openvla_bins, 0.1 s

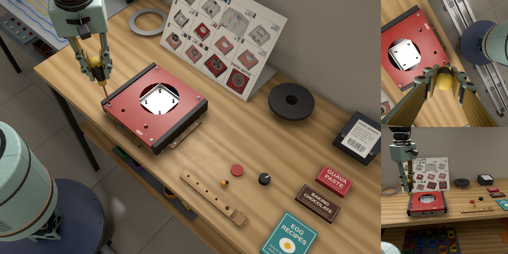R -262 -160 973, 0 55 84, -98 15 -10, 30. Base. Camera 947, 0 -55 -84

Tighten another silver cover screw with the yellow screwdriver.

128 128 128 128 145 154 29 128 128 128
